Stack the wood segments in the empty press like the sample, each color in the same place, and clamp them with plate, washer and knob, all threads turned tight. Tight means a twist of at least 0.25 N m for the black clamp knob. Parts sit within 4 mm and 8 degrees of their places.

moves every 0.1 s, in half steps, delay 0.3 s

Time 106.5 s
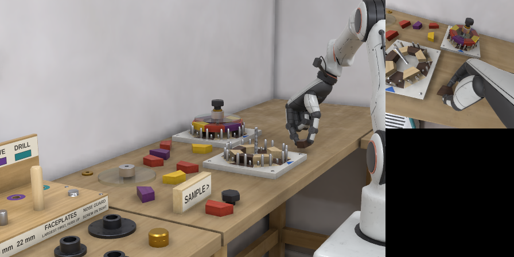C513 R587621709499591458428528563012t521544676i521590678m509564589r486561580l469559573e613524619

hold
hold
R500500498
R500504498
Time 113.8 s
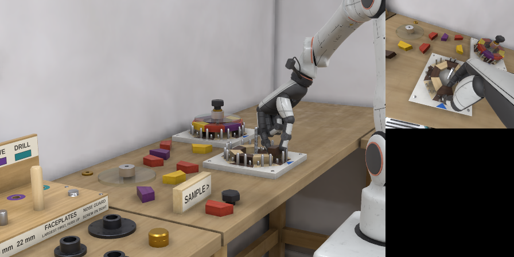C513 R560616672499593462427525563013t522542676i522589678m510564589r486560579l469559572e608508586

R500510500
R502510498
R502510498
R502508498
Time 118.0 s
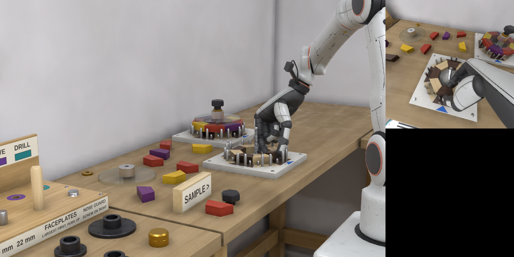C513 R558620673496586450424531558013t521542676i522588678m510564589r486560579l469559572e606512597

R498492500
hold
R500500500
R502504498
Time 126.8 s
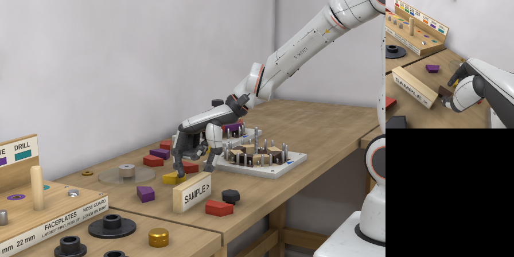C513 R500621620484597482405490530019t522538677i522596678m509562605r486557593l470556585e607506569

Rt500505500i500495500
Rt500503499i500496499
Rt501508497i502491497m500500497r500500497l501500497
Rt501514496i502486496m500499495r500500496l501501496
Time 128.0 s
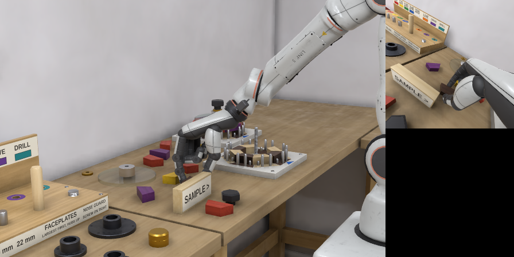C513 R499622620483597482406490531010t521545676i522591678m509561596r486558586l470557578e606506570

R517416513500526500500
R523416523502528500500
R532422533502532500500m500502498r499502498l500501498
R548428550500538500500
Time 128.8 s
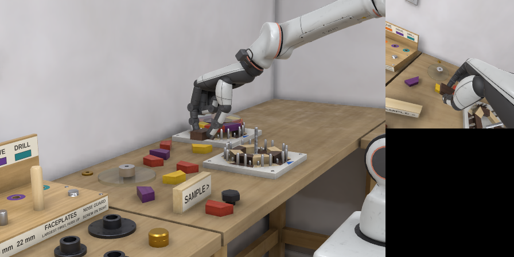C513 R509591631476597491426488566011t521545676i522591678m509564589r485560579l469560572e625507553

R580496584504552496500
R578500584504552496500
R580502586504554496500
R580504586504554496500
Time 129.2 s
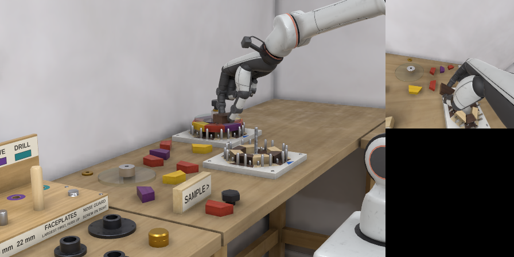C513 R525586649473596501456487589011t521545676i522591678m509564589r485560579l469560572e629509546

R582508590504554496500
R582518592504554496500
R574530589504552496500
R556556575504546496500
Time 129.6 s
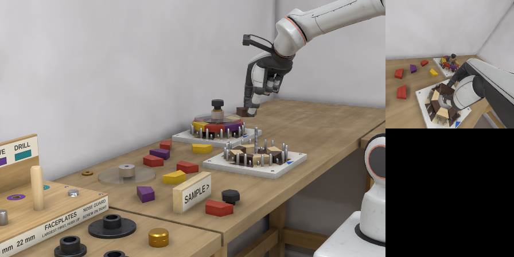C513 R542586669476596512493486599011t521545676i522591678m509564589r485560579l469560572e625508547

R535580558504542494500
R512592533504534494500
R495588514504528496500
R490570502504520498500
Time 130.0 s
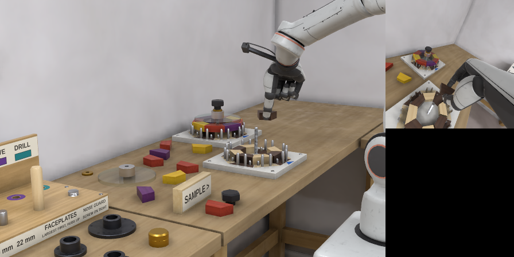C513 R556595687483596520528486595011t521545676i522591678m509564589r485560579l469560572e617506557

R492544498502510498500
R498520498
hold
Rt503514496r500501500
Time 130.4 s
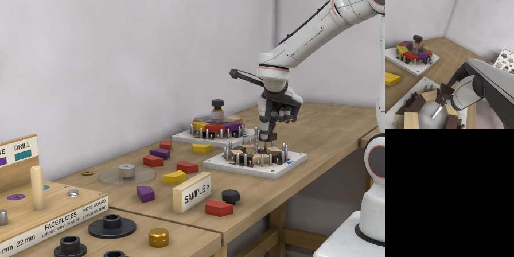C513 R555611690488596524544483588011t521545676i522591678m509564589r485560579l469560572e608506570

hold
R500500498
R500504498
R500508498
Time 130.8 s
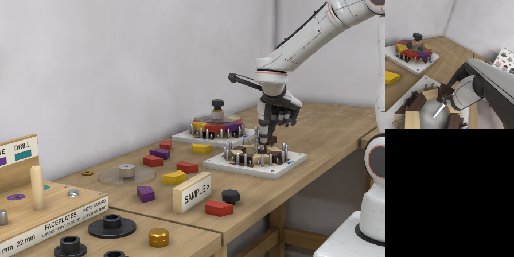C513 R555613690489596524545483588011t522545676i522591678m509564589r485561579l469560572e606506572

R498510498500500502500
R498510496
R500506492
R498504490
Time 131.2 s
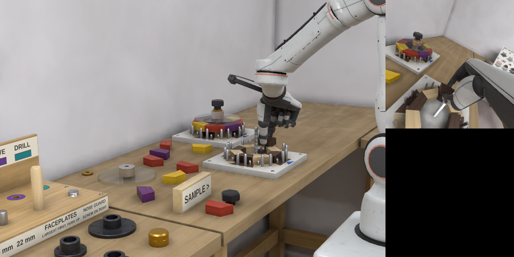C513 R555614690489596524545483588011t522545676i522591678m509564589r486561579l469560572e606506572

R498502490
R498504492
R498506494
R500510498
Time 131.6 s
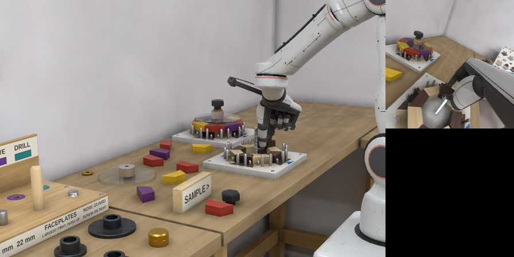C513 R554616688488596524545484588011t522545676i522591678m509564589r486561579l469560572e606506572

R502510500
R502510500
R502510500
R502510500
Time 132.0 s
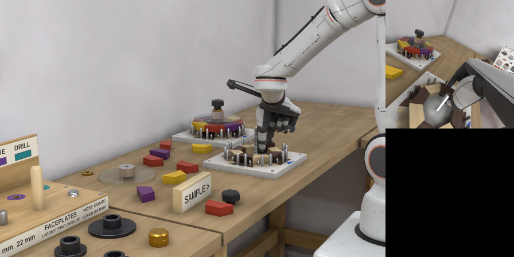C513 R554618688488596524545484588011t522545676i522591678m509564589r486561579l469560572e605506573

R502508500
hold
hold
hold
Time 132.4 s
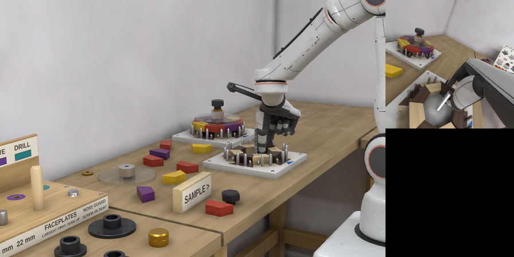C513 R554620688488596524545483588011t522544676i522590677m509564589r486561579l469560572e605506574

R504502502t501508498i501493498
R506500504t500501500i500499500
R506498506t500499500i500501500
R506498506i500503500
R506498504t500500499
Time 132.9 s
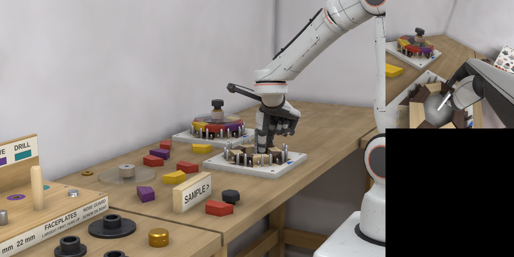C513 R554620688488596524545483588012t522544676i522590677m509564589r486561579l469560572e604506574

hold
Ri499505501
Rt501503499i499506501
Rt501501500i498510502
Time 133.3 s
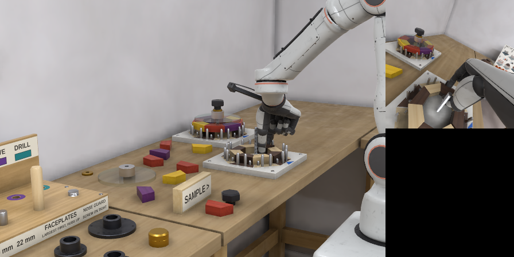C513 R554620689488596524545483588015t522540677i523589677m509564589r486561579l469560572e604506574

R504494498t501500500i498511502
R502486494i498512501
R502476496i498510501r501500500l499500500
R504466498500500500500i498508500
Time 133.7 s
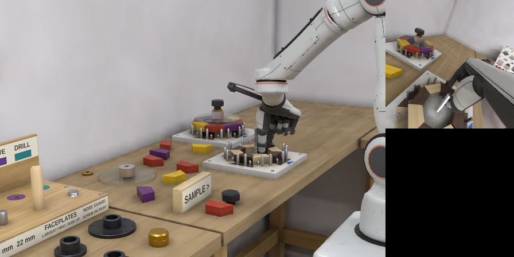C513 R554619689488596524545483588015t522540676i523589677m509564589r486561579l469560572e604506574

R508454500498492500500t501499500
R512448497496482498500t500497500i500498500m500499503r500499502l501500502
R514450497494472498500t499497500i501494500m500499508r499496505l501499504
R512456497490466496500t499497500m500499508r499497509l502497507
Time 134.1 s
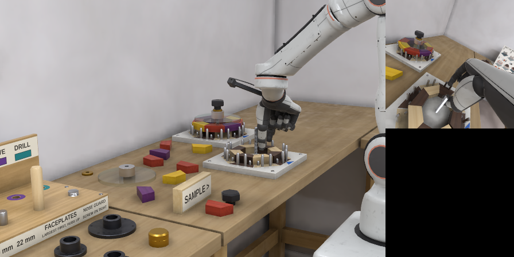C513 R554615688488596524544483588021t522540676i521601678m509564589r486561579l468560572e606506572

R510462500490466496500i500497500m499500509r499499506l502497508
R508468500490470496500m500500504r500500504l501498506
R506472500488472497500m500500503r500500503l500500502
R502476500488474497500m500500503r500500503l500500503
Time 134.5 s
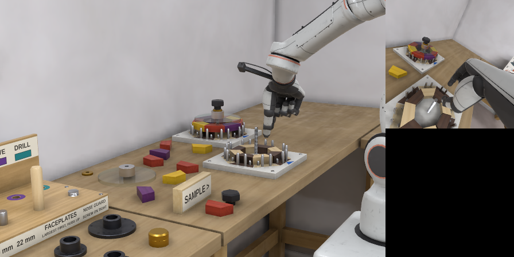C513 R557605687486598517526487596021t522537676i522597678m509563596r486558584l468558576e613505564

R498476500488474497500r500500503
R494476498486472499500m499500503r500500503l501499503
R486478499484468499500m500500503
R480482499482464499500r500499502
